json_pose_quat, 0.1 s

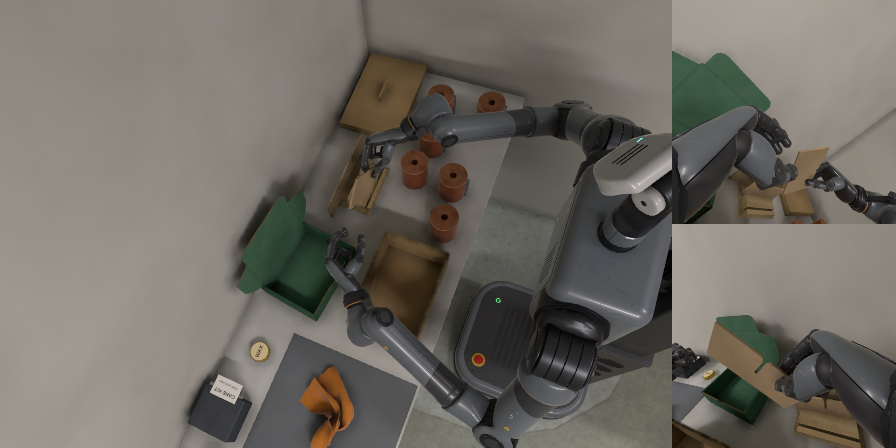R 587 -109 240, 6 77 -64, 100 -1 8, 0, tips 16 41 123, 24 55 124, 6 55 124, -13 42 56. L 556 89 279, 4 -100 2, -100 -4 -6, 26, tips 17 -26 124, 25 -68 125, 6 -68 125, -13 -40 67. Base. Camera 255 445 1468, 27 -29 -92, -91 -39 -14
{"right": {"position": [0.587, -0.109, 0.240], "rotation": [0.272, -0.632, -0.649, -0.324], "gripper": 0.000, "thumb": [0.016, 0.041, 0.123], "index": [0.024, 0.055, 0.124], "middle": [0.006, 0.055, 0.124], "ring": [-0.013, 0.042, 0.056]}, "left": {"position": [0.556, 0.089, 0.279], "rotation": [0.480, 0.488, -0.500, 0.530], "gripper": 0.026, "thumb": [0.017, -0.026, 0.124], "index": [0.025, -0.068, 0.125], "middle": [0.006, -0.068, 0.125], "ring": [-0.013, -0.040, 0.067]}, "base": [0.000, 0.000, 0.000]}

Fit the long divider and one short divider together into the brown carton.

{"right": {"position": [0.582, -0.093, 0.248], "rotation": [0.323, -0.608, -0.621, -0.375], "thumb": [0.022, 0.074, 0.106], "index": [0.023, 0.038, 0.116], "middle": [0.006, 0.040, 0.116]}}
